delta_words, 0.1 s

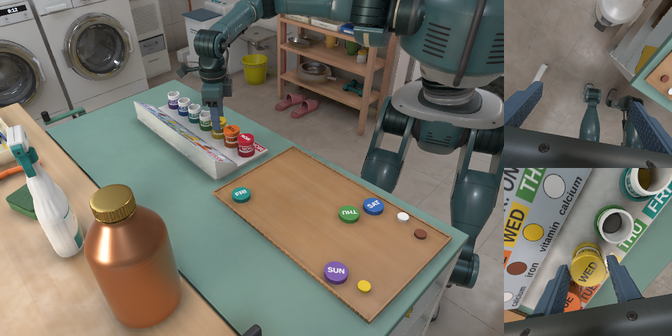R -117 536 895, -1 100 1, 8 -1 100, 47. L 516 361 411, 0 100 0, -89 0 45, 110. Base. Camera 596, -3 62 79, 100 5 0

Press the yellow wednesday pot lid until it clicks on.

R up 4 tipaway 0 B500500500
